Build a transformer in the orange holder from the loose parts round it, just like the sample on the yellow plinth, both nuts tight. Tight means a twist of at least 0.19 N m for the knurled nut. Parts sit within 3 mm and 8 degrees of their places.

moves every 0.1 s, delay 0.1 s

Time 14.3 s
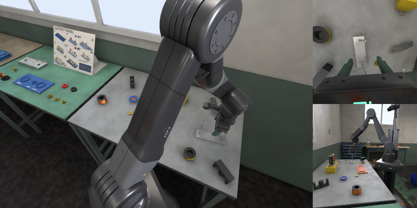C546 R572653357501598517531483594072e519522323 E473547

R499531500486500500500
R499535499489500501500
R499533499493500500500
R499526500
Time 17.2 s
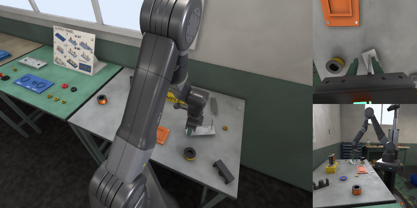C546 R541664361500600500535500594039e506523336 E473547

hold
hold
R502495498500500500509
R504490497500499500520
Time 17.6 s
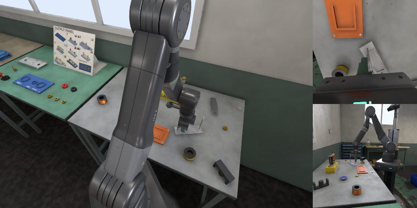C546 R535664362500600499536501593000e502522336 E473547

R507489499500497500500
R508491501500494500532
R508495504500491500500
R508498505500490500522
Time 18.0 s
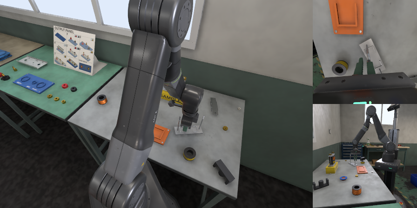C546 R538660362500600499531501595021e503521333 E473547

R507500505500490500500
R507499505501489500512
R507498505501489500500
R507499505500489500512
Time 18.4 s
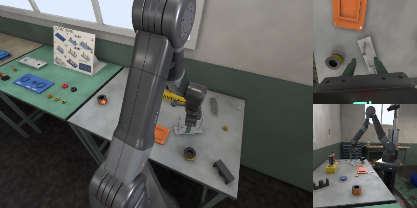C546 R542660364500600500516500599055e504522334 E473547

R507499506500489500500
R507499505500490500505
R505499503500492500500
R503499502500494500500
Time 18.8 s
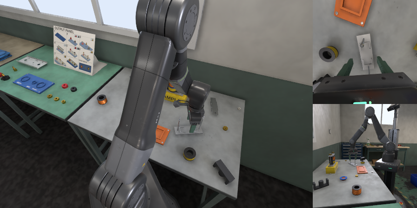C546 R545659367500600500499500600072e506523335 E473547

R501499501
hold
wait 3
R500500499
R500500498
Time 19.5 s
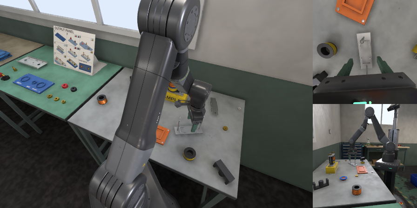C546 R546659367500600500494500600072e507523335 E473547

hold
hold
hold
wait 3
R497503501
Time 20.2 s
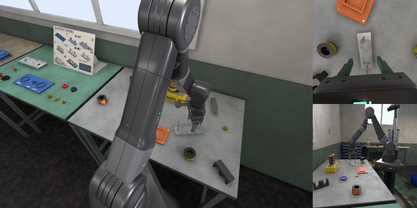C546 R546659367500600500494500600072e507523335 E473547

R495508501501499499500
R495516501
R496522501
R498523501
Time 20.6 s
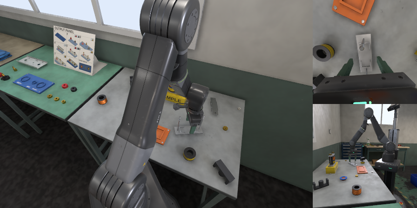C546 R545665368500600500493500600072e507525338 E473547

R499519500
R499513499
R499509499
hold
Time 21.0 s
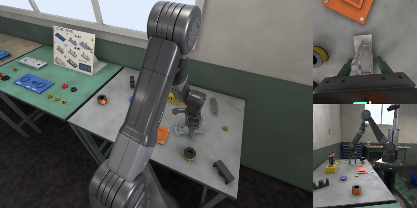C546 R544673368500600500493500600072e510530344 E473547

hold
R500499500500500500460
R500500500500500500460
R499500499500500500460
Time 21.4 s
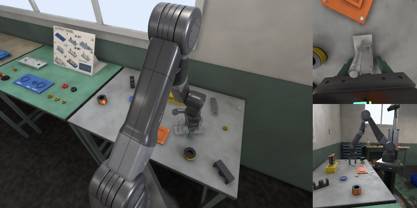C546 R544673368500600500493500600072e511531345 E473547

R499499499500500500460
R499499499500500500490
R500499500500500500490
R500499500500500500490
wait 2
R499499499
hold
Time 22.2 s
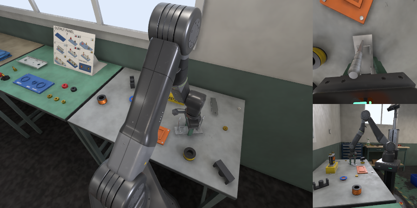C546 R544673368500600500493500600049e511531345 E473547

hold
R498494499
R494488499500502500500
R483484499500505500500
R470482499500508500500
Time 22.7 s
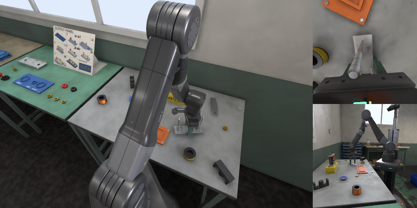C546 R542670368500600500495500600049e507528342 E473547

R459485499500511500500
R452490499500512500500
R449494499500513500500
R449497498500514500500
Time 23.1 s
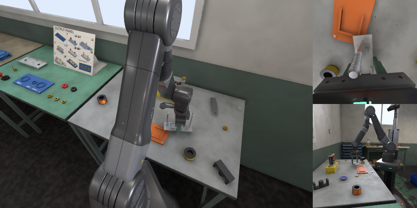C546 R524665368501600500512500599049e493522340 E473547

R449499498500514500500
R450500499501513501500
R454501499501512501500
R460501498500511500500
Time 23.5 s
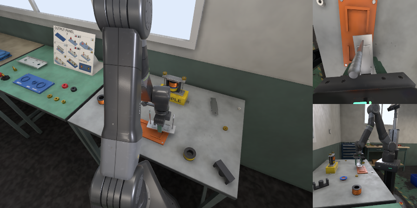C546 R504665368501600500530499595049e483520340 E473547

R471501499500508500500
R483501499500504501500
R493500499500502501500
hold
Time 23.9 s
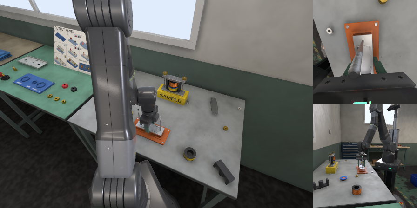C546 R491666367501600500542500591049e474520340 E473547

hold
hold
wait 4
R499502499500500499500
R499505500499500498500
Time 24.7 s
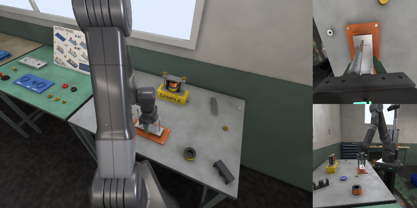C546 R491666367501600500542500591049e474520340 E473547

R500506500
R500504500
R500503499
R500502499
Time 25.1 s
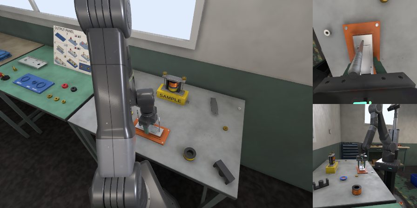C546 R491669368502600499542500591049e473522343 E473547

R499501499
R498500500
R499500500
R499501500
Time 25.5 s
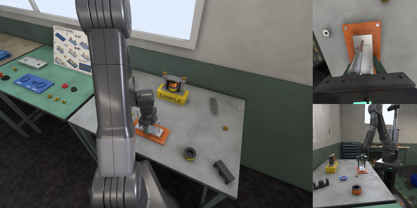C546 R491670368502600499542500591049e473523345 E473547

R500502499501500501500
R500503499
R500501499501500501500
hold
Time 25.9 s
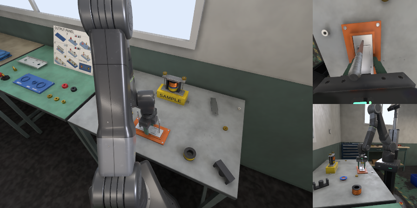C546 R491671368501600500542500591049e474524346 E473547

hold
R500500499500500500515
hold
hold
hold
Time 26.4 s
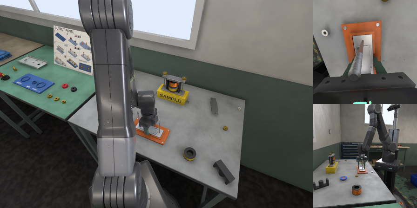C546 R491671368501600500542500591051e474524346 E473547

hold
hold
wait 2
R499494499500498500500
R499488500499495500500
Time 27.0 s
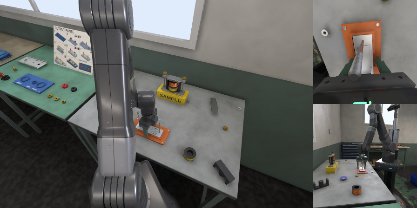C546 R491671368501600500542500591064e474524346 E473547

R498481504498491500500
R496477508498487499500
R495477513498484499500
R493480517497483499497
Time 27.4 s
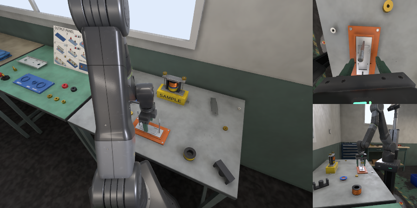C546 R489661372502600497523502597064e473519337 E473547

R492484521497482498500
R492487523497482498500
R491490525497482498500
R490492527497482498500
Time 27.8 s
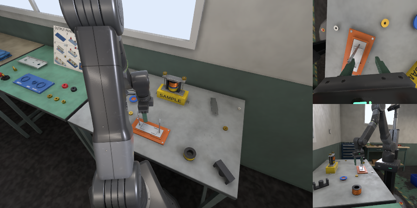C546 R486656380505600494499506600061e471518337 E473547

R490494529498482497500
R490496529499482497497
R490498530498482498500
R490498531498482498500
